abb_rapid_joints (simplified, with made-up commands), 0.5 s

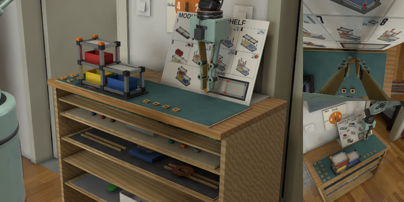R joints 6 51 90 0 39 0, 892 -83 66, 0 0 -100, -10 -100 0, 17. Torso joints 162. Camera -450 -1080 558, 69 65 -32, 69 -73 -1
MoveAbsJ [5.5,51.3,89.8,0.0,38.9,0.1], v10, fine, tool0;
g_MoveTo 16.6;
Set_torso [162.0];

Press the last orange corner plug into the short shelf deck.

MoveAbsJ [-1.0,45.1,94.7,0.0,40.4,5.5], v300, fine, tool0;
g_MoveTo 0.0;
